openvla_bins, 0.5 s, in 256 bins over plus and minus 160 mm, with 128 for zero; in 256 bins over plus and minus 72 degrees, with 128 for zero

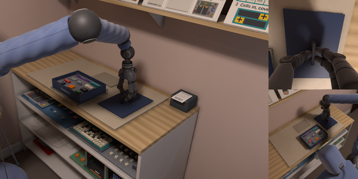R -45 40 1474, -4 90 44, 75 31 -58, 6, tips 0 -15 176, 15 14 178, -15 14 178. Base. Camera 782, 7 -88 -47

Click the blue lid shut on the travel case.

127 91 111 128 130 129 0 128 128 128 128 128 128 128 128 128 128 128 128
